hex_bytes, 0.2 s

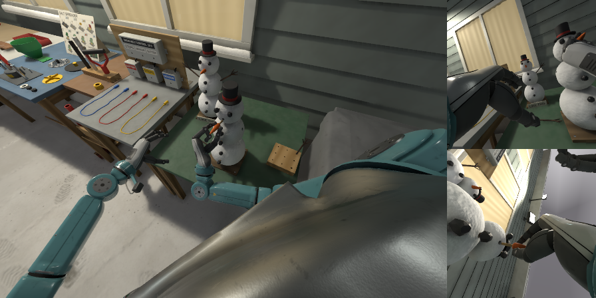R -25 372 364, 65 -52 55, -75 -50 43, 3, tips 15 34 124, 16 58 125, 7 45 63. L -225 464 341, 54 65 54, 3 62 -78, 85, tips 15 3 125, 21 -97 125, 4 -96 125. Base. Head -33 54. Camera 702, 0 81 59, 100 0 0

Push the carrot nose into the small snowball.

82B7FB8397E5814813FFF8008008008008008008008008008008008008008008001CC800800800800800800800800800800800800800800
